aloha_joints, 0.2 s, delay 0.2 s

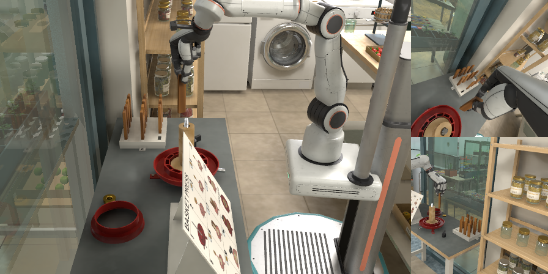R joints -29 7 78 -71 109 47, 582 142 343, 1 3 -100, 57 -82 -1, 0, tips 22 53 176, 23 81 178, 9 64 89, -15 61 79, -31 60 72. Torso joints 390. Base. Camera 388 1469 870, 7 -87 -49, -99 -10 2
[-0.498, 0.114, 1.362, -1.233, 1.899, 0.829, 0.00, 0.022, 0.053, 0.176, 0.023, 0.081, 0.178, 0.009, 0.064, 0.089, -0.015, 0.061, 0.079, -0.031, 0.060, 0.072, 0.390, 0.000, 0.000, 0.000]

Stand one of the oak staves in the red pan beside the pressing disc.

[-0.559, 0.203, 1.429, -1.286, 2.035, 1.130, 0.00, 0.022, 0.062, 0.174, 0.025, 0.072, 0.175, 0.009, 0.064, 0.089, -0.015, 0.062, 0.079, -0.031, 0.060, 0.072, 0.390, 0.000, 0.000, 0.000]
